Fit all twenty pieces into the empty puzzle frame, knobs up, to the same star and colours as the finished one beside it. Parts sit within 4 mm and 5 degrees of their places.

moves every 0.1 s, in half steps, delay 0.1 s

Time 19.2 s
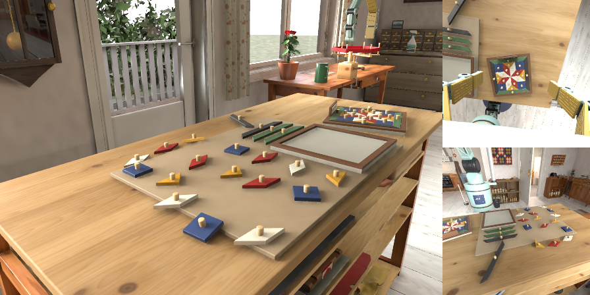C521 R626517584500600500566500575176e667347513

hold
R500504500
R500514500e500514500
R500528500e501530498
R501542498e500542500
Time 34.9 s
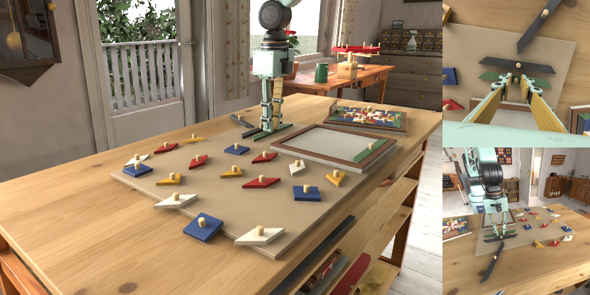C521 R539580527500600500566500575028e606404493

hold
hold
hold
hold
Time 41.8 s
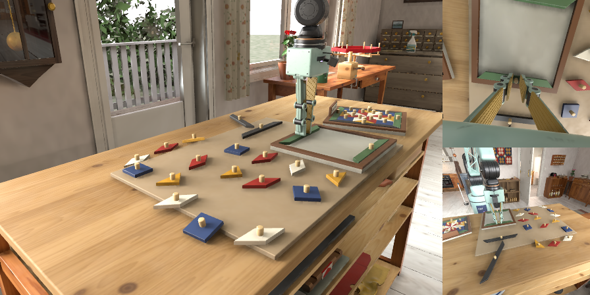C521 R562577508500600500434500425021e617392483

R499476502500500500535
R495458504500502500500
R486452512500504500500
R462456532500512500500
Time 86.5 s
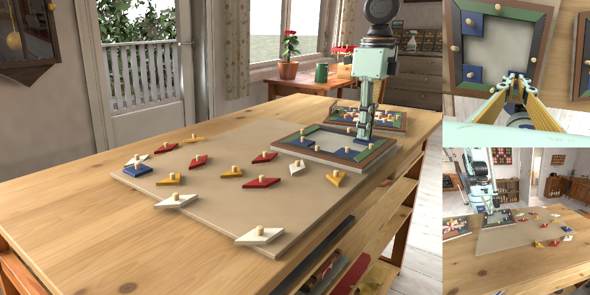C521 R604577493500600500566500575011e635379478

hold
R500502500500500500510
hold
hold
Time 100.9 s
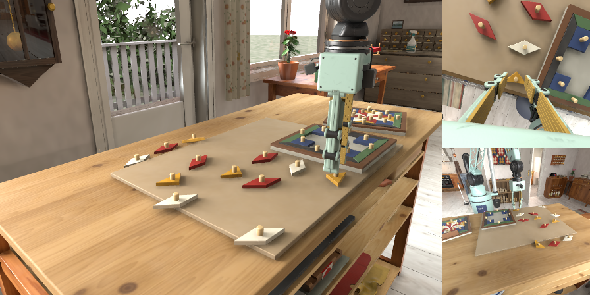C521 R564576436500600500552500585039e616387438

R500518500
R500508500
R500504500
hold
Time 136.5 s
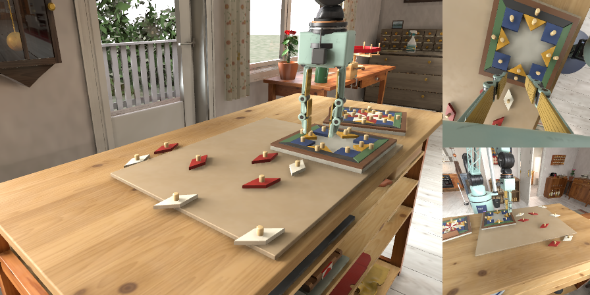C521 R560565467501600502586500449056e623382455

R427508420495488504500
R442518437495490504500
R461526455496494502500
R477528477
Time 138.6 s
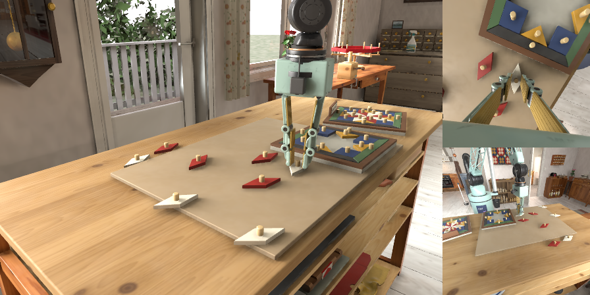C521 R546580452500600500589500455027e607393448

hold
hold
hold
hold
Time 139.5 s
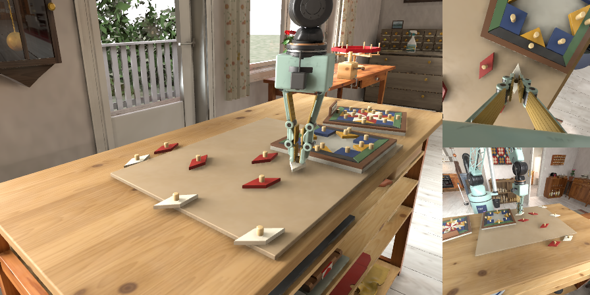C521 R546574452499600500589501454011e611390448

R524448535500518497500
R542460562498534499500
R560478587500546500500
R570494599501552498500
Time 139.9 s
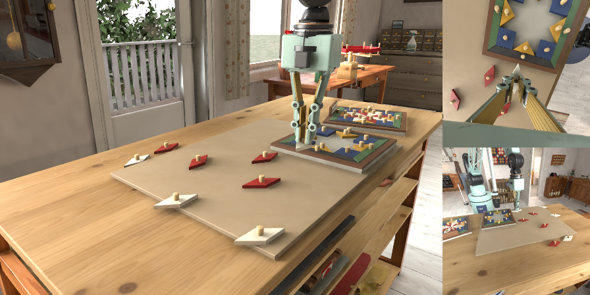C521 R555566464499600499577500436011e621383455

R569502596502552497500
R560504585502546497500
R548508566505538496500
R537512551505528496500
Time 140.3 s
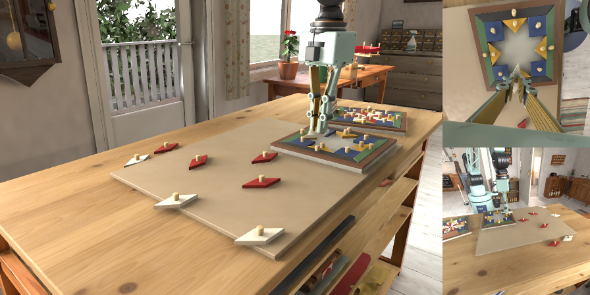C521 R567566482499600498551499414011e627381466

R522516531504516498500
R510516514
R502512504502502497500
hold
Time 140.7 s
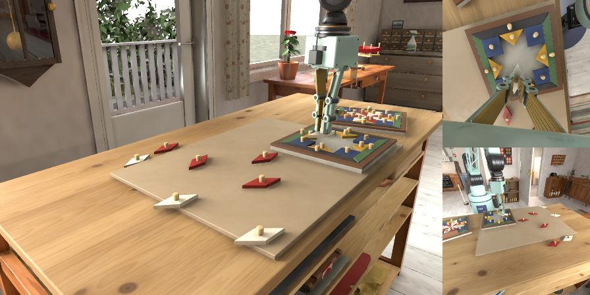C521 R571569486500600500544500410011e626382468

hold
hold
R501508498499502502500
R504518498
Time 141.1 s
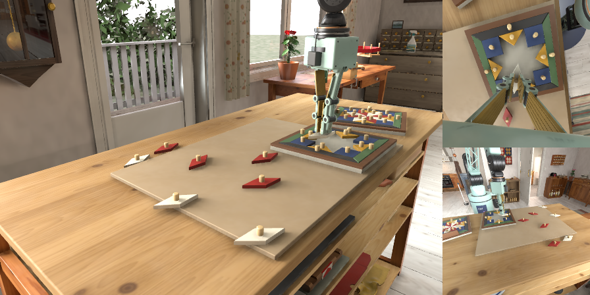C521 R571570486500600500543500410011e626382468

R503522500
R501520498
R500516500
R500514500
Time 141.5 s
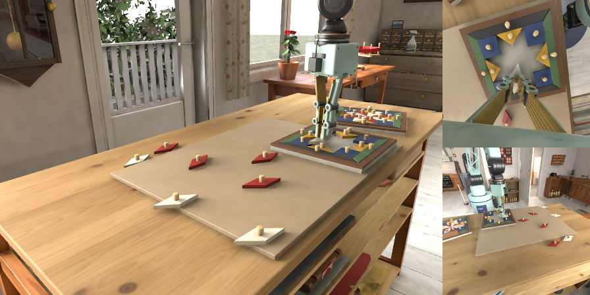C521 R571574485500600500543500410011e623385469

R500512500
R500510500
R498506499
R497504498
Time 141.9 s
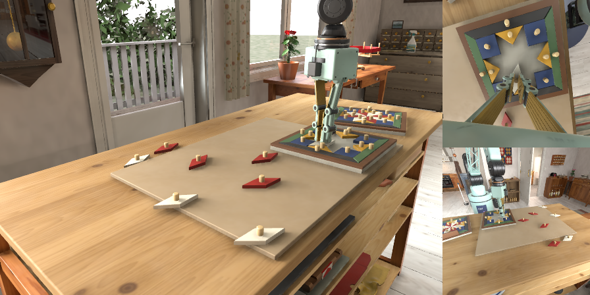C521 R571576485500600499543499410011e621386470

R497502498
R497502498
hold
hold
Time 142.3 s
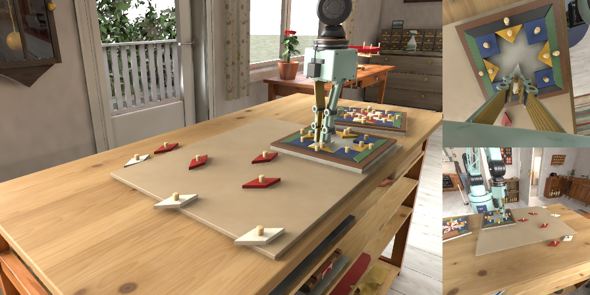C521 R570577485500600500543500410011e620386470

hold
R500500500500500500510
hold
hold
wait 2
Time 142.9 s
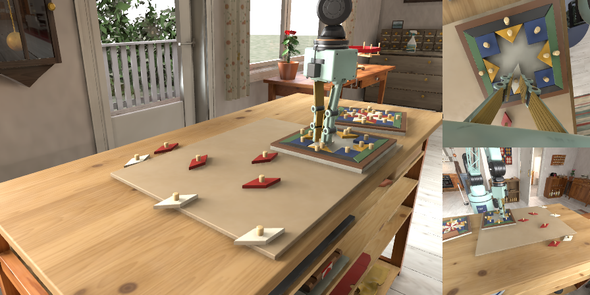C521 R570577485500600500543500410021e620386470

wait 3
R499488502
R499474502500500500535
R492458497
R477452491500496500500
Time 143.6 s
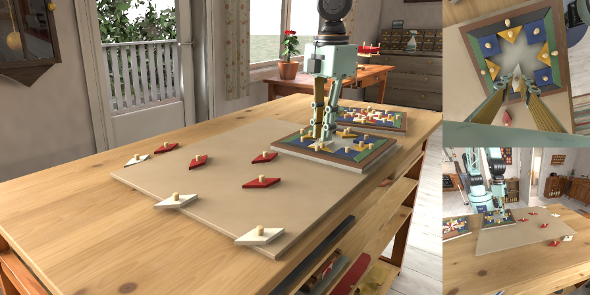C521 R570572485500600500543500410027e624383468

R443460477501490498500
R410476465501486498500
R387496456500484500500
R380500454499482502500
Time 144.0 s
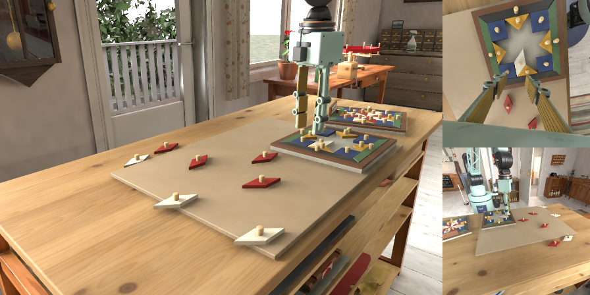C521 R553566479501600501551500414056e620385462

R388504454499482502500
R399508460499484502500
R422518469498488503500
R444528479499492504500
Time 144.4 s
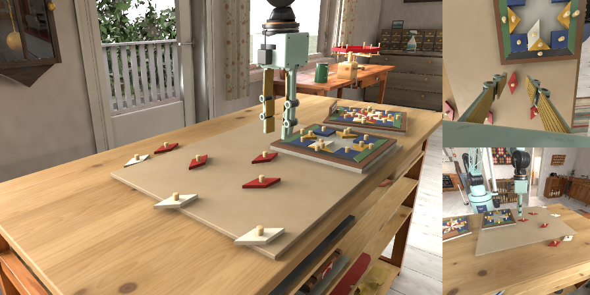C521 R532567470502600501560499420056e607394458

R469528488
R487522493499498504500
R498514499
hold
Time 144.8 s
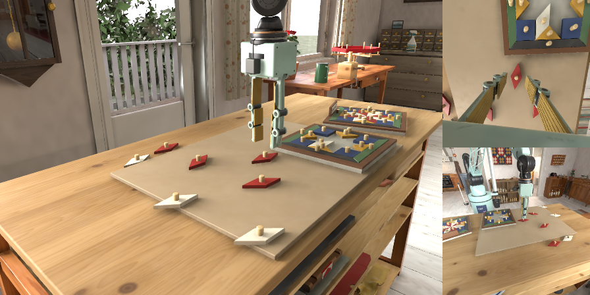C521 R528572469501600501562500421056e603397457

hold
R500500500499500502500
hold
hold
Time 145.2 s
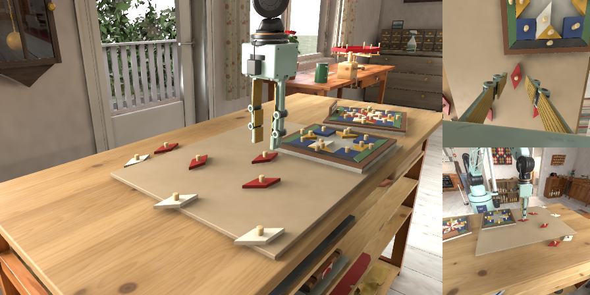C521 R528572469500600500562500421056e603397457

R500508500500500500472
R500520500
R501530498
R501532498
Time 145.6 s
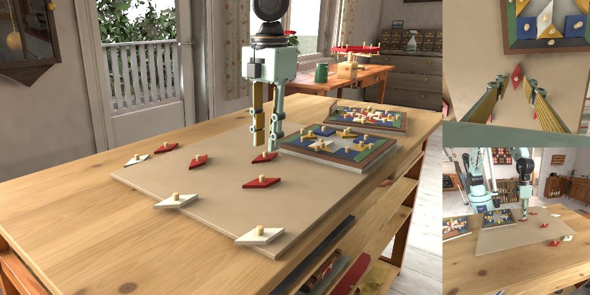C521 R528576469500600500562500421029e601399458

R500526500
R500518500
R500508500
hold
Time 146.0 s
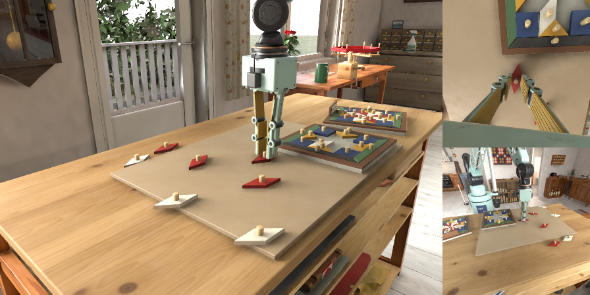C521 R528580468500600500562500421028e599401458

hold
R500500500500500500472
hold
hold
hold
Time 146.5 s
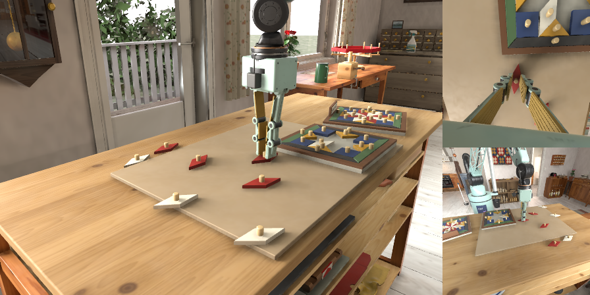C521 R528580468500600500562500421012e599401458

hold
hold
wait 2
R500488500
R500476500
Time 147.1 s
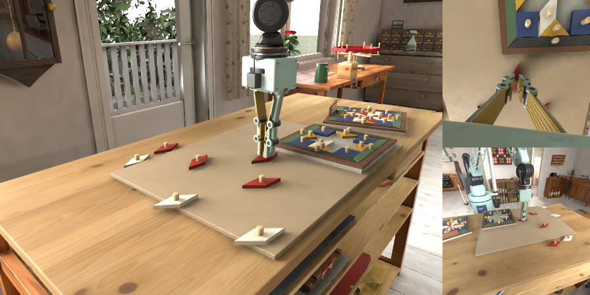C521 R528580468500600500562500421011e599401458

R503458500
R509450501500498500500
R531448508500490500500
R561456514498480499500
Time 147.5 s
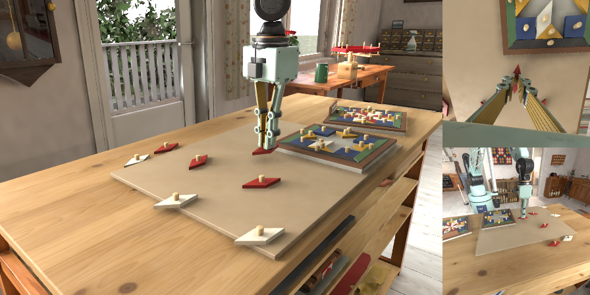C521 R530570469500600500563501422011e606394457

R591474521498470499500
R612488526500464497500
R620500529501460496500
R618500528501460496500
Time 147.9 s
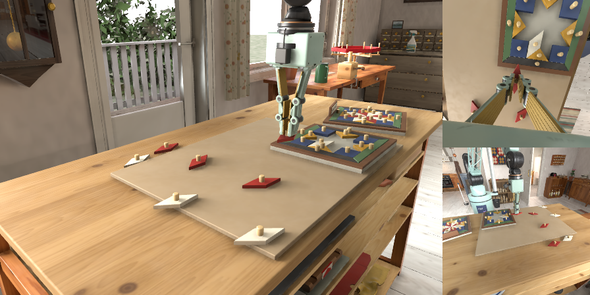C521 R549566473498600500579501439011e620384461

R607502525501464496500
R595502521501470496500
R574508516502476494500
R555514512502482494500
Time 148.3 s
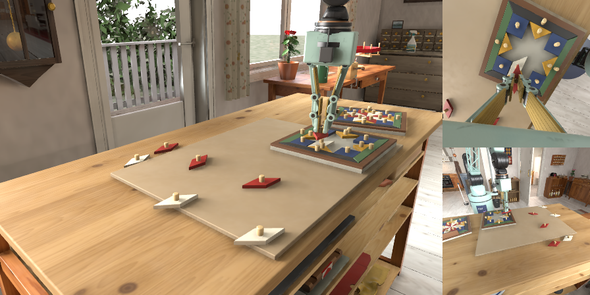C521 R571566478498600499592502461011e630379464

R533518506501490496500
R515516503
R504510501501498498500
hold
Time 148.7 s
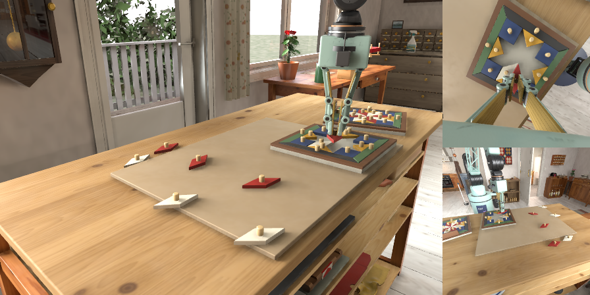C521 R577569480500600500594500467011e629380465

hold
hold
hold
R500510500
R502518501
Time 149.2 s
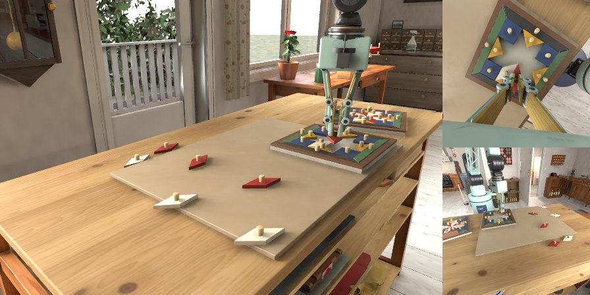C521 R577569480500600500594500467011e629380465

R502522501
R500518500
R498516499
R500514500
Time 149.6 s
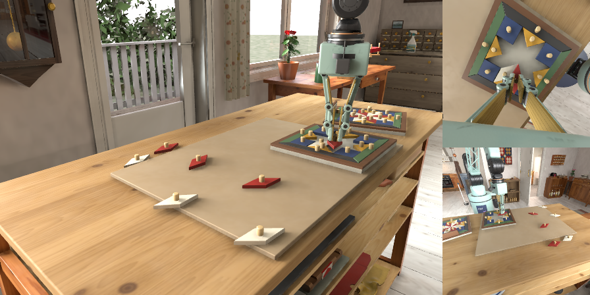C521 R577574480500600500594500467011e625382466

R500512500
R500510500
R498506499
R497504498
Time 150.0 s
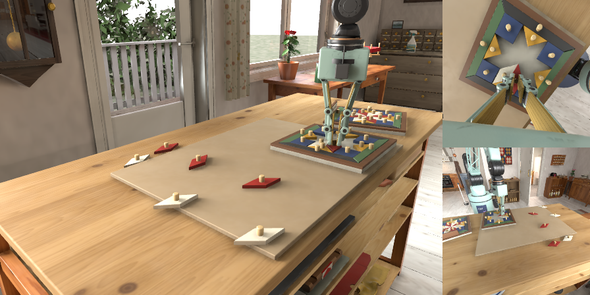C521 R578576480500600500594500467011e623384467

hold
R500502497
hold
hold
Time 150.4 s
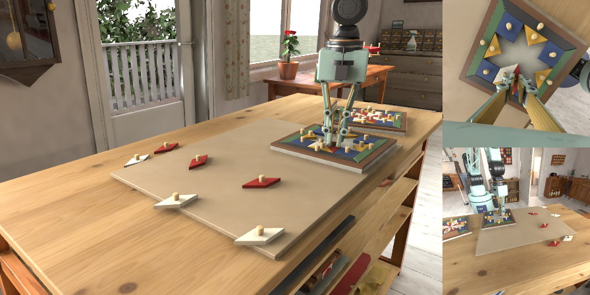C521 R577577479500600500594500467011e623384466

hold
R500502500500500500510
hold
hold
hold
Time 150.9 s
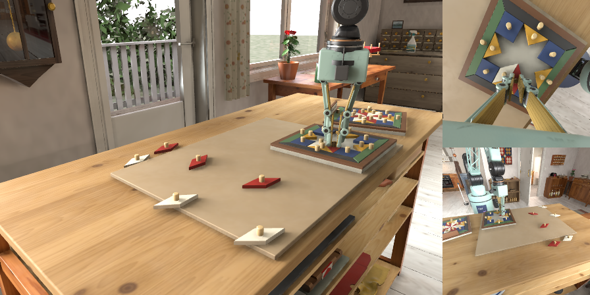C521 R577577479500600500594500467021e623384466

hold
hold
R500488500
R498474499500500500535
R491458499
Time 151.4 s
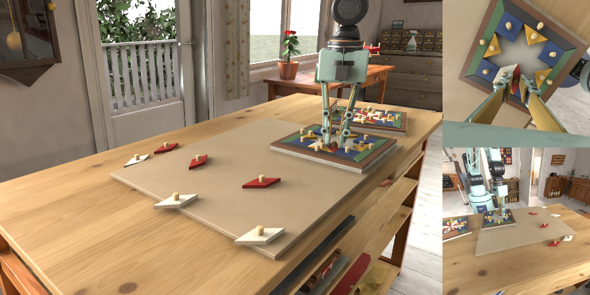C521 R577575479500600500594500467021e625383466

R478452497
R447460492
R414474486498502499500
R388492481500504497500
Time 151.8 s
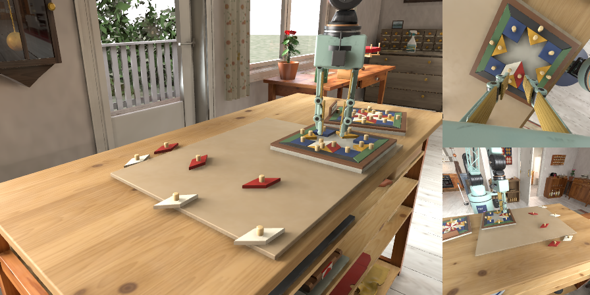C521 R569566478499600500594501467056e627381462

R377498479500506500500
R373502478
R373502478500504503500
R373502478499506504500
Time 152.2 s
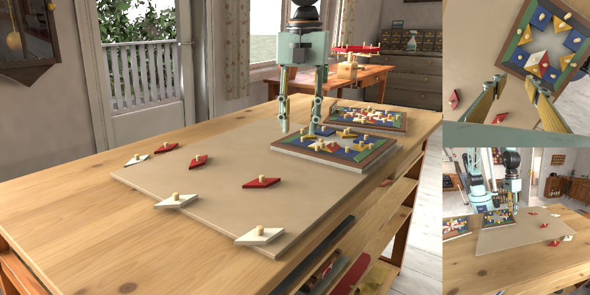C521 R544565474502600500593498464056e613390459

R373504478499506504500
R375502479499504504500
R371504477499504504500
R373504478500504507500
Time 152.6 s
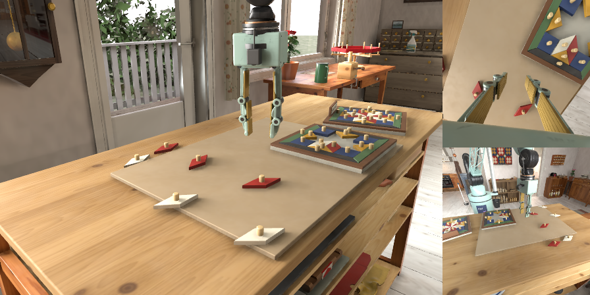C521 R517565469503600500592497460056e598401457

R376504478500504507500
R385504479501504506500
R397510483499504504500
R420520487
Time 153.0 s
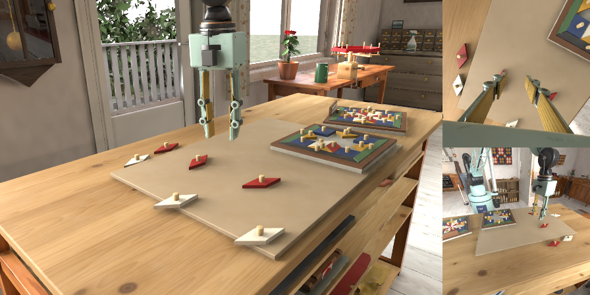C521 R492566465503600500590498457056e585415454

R444528492500502507500
R469528495
R488522496
R498512499
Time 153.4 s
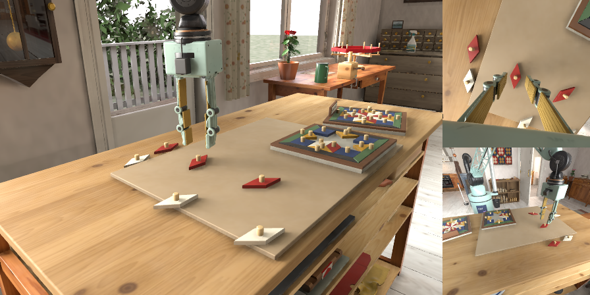C521 R482571463502600500590499456056e579422454

R500506500
hold
hold
hold
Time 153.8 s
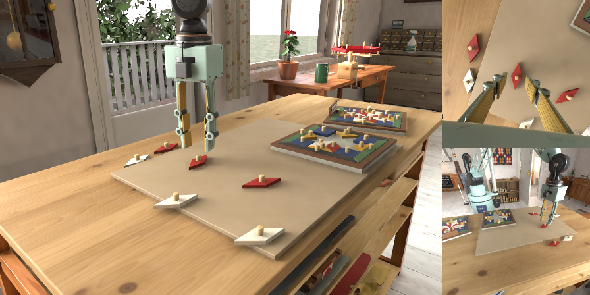C521 R482572463500600500590500456056e580421454

R501510498500500500472
R503520500
R503530500
R502532501
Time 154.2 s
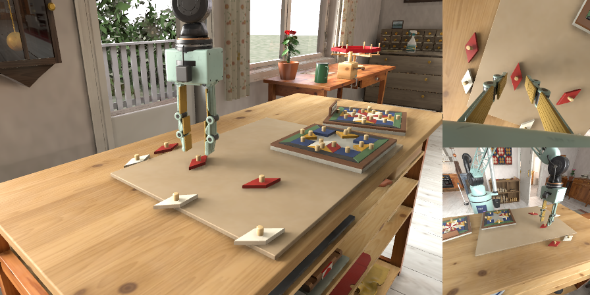C521 R482575463500600500590500456044e578423454

R500528500
R500520500
hold
R500502500
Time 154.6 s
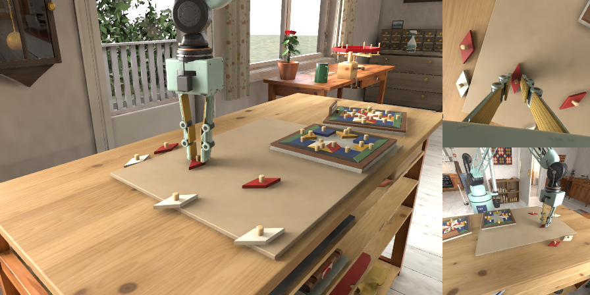C521 R482580463500600500590500456028e577425454

hold
R500500500500500500472
hold
hold
hold
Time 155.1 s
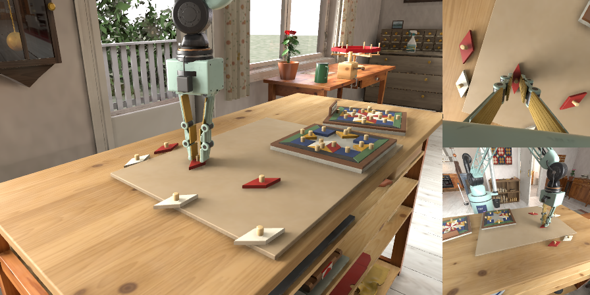C521 R482580463500600500590500456012e577425454

hold
hold
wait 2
R500488500
R500472500
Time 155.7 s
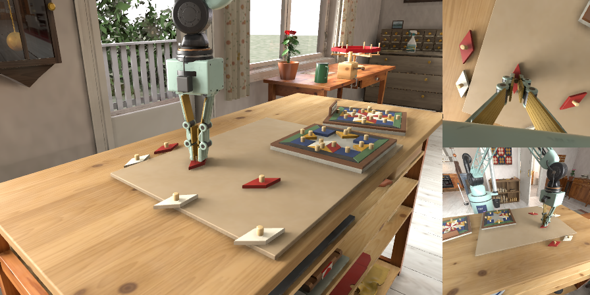C521 R482580463500600500590500456011e577425454

R504454501500498500500
R510446503500494500500
R540448509498482499500
R573458515500468497500
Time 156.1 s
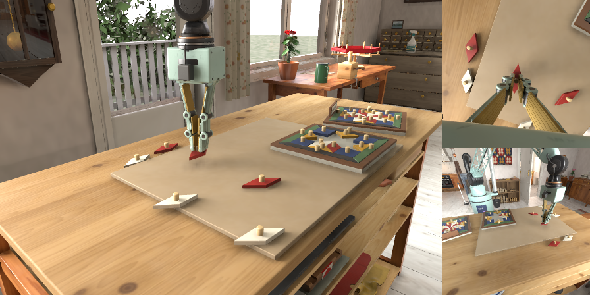C521 R484570463499600500591501459011e583417454

R604478523498456499500
R622492528500448497500
R630498531501444496500
R630500529501442496500
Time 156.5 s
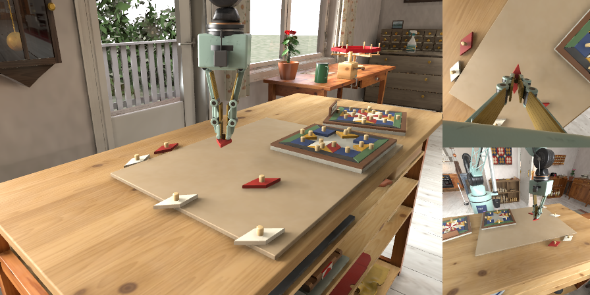C521 R507566469498600500600502492011e598401457

R630500529502442494500
R631500530502444494500
R630500529502444494500
R630500529502442494500
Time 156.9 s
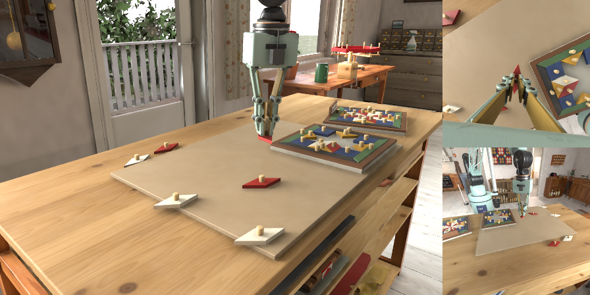C521 R534566474497600500594503534011e613389461

R630500529500442493500
R631500530500444493500
R628500530502444494500
R625500528502444494500
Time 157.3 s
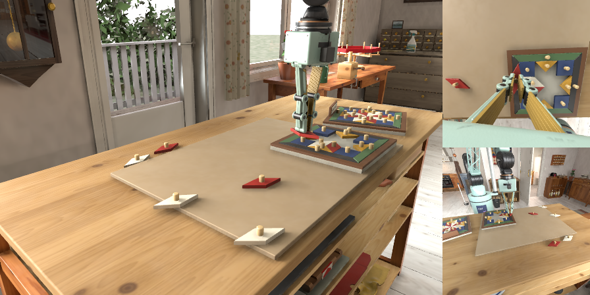C521 R562566480498600499572502570011e627381465

R615500525502448494500
R601504523502456494500
R579508520501464496500
R561514514501474496500
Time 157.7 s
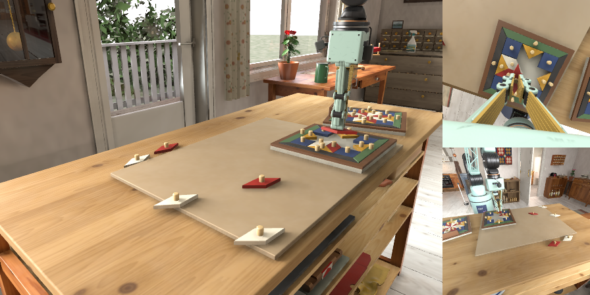C521 R585566485498600500543501590011e638376468

R536518508501484496500
R515516503
R503510502501498496500
R500504500
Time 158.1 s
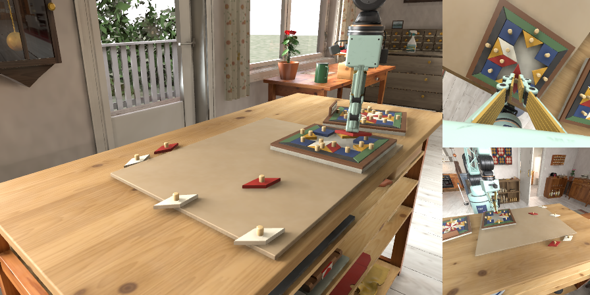C521 R592569487500600500533501594011e637377470

hold
R500502500
hold
hold
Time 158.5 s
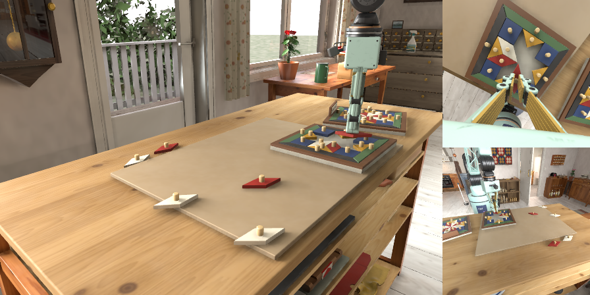C521 R592570487500600500533500594011e636377470

R498508499
R498516499
R498520499
R500518500
